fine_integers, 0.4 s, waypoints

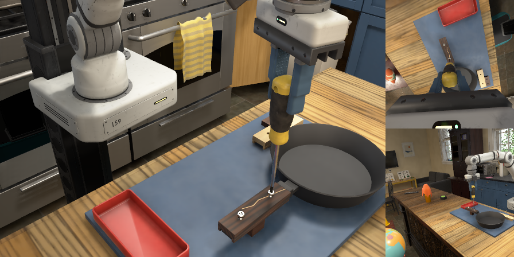R 679 -101 247, 1 0 -100, -94 34 -1, 31. Camera 896 -503 508, -57 59 -58, 72 70 0
67884,-10147,24669,-17973,25739,-107,3125

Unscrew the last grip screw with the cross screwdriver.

68095,-10199,24448,-28027,14239,-86,2187
